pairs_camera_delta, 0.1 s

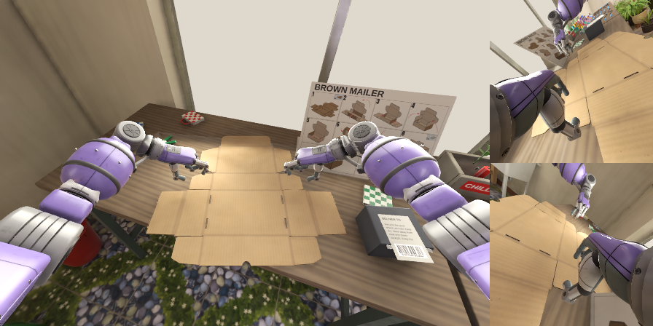R 176 48 637, -21 67 72, -96 -27 -3, 35, tips 15 12 112, 15 81 112, 6 44 74, -10 40 66. L -167 46 638, 21 67 72, -96 27 3, 36, tips 15 -12 112, 15 -81 112, 6 -44 74, -9 -40 66. Base. Head -1 45. Camera 531, 0 -71 -71

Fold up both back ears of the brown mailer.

R: position x=-1 y=+6 z=+10 rotation rx=+0.1 ry=+0.1 rz=-0.1 grip=+1 thumb thumb_x=+0 thumb_y=-1 thumb_z=+0 index index_x=+0 index_y=+0 index_z=+0 middle middle_x=+0 middle_y=+0 middle_z=+1 ring ring_x=+0 ring_y=+0 ring_z=+0 | L: position x=+1 y=+6 z=+10 rotation rx=+0.3 ry=-0.4 rz=+0.0 grip=+1 thumb thumb_x=+0 thumb_y=+1 thumb_z=+0 index index_x=+0 index_y=+0 index_z=+0 middle middle_x=+0 middle_y=+0 middle_z=+0 ring ring_x=-1 ring_y=+0 ring_z=+0 | base forward=+0 left=+0 turn_left=+0.0
